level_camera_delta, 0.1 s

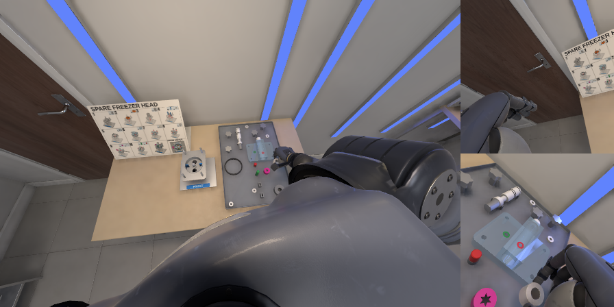R 238 715 330, 0 100 0, -19 0 98, 13, tips 15 28 124, 15 68 125, 7 45 63, -10 41 57, -22 41 52. L -569 255 39, 0 100 0, 48 0 -88, 96, tips 15 12 123, 21 -106 124, 4 -106 125, -13 -107 122, -28 -104 102. Base. Head -29 62. Camera 791, 0 89 46, 100 0 0

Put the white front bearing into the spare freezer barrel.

R456476496500485500487t501507498i501493498m500500500r500501499l500501499 L499500500 B500500500 E500500
